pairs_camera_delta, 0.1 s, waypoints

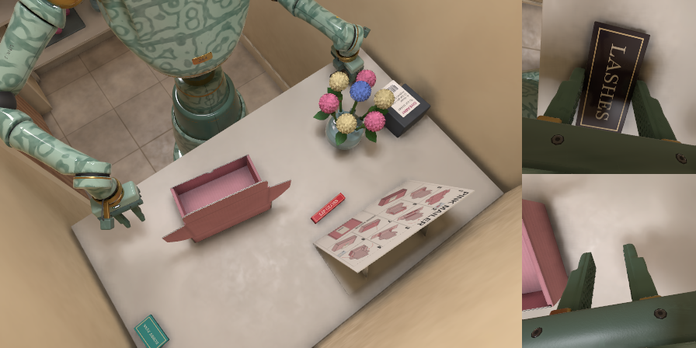R -336 120 1040, 18 56 81, -91 41 -9, 30. L 290 -345 1335, 18 24 95, 55 78 -30, 49. Base. Camera 1148, -1 -35 -94

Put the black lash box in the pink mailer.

R: position x=+0 y=+0 z=+0 rotation rx=+0.0 ry=-0.1 rz=+0.1 | L: position x=+0 y=-5 z=-14 rotation rx=-0.2 ry=-0.2 rz=-0.7 grip=-3 | base forward=+0 left=+0 turn_left=-0.1
